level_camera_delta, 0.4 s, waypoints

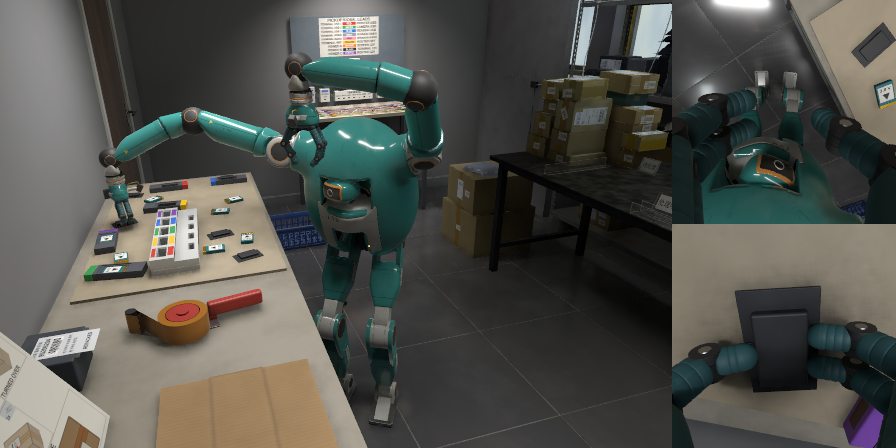R -763 621 1566, 0 100 0, 58 0 -81, 30, tips 0 -25 129, 12 22 130, -12 22 131. L -95 329 1249, 0 100 0, -95 0 31, 38, tips 0 28 145, 12 -27 146, -12 -27 146. Base. Camera 637, -1 38 92, 100 3 0

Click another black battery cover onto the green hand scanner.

R525456420500432500485t500503500i500497499m500498499 L500500500500500500501t500500500i500500500m500500500 B500500500
